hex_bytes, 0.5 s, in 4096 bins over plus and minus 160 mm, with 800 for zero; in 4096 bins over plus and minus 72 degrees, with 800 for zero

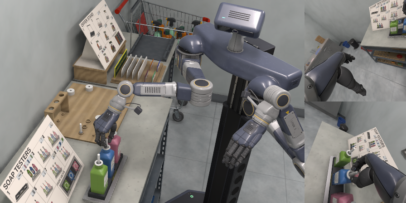R -119 1077 1236, -1 100 2, -66 0 -75, 15, tips 14 31 124, 24 60 125, 6 61 125, -10 43 59, -21 41 53. L 352 905 1008, 0 100 0, 80 0 60, 96, tips 15 12 123, 21 -106 124, 4 -106 125, -13 -107 122, -28 -104 102. Base. Camera 1286, 4 57 82, 100 -6 0

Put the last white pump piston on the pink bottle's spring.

7FA7FB6FA800800800BD180C8028008008008008008008008017E28377FB7F283E800800800800800800000800800800800800800800800800800800800800800800800800800
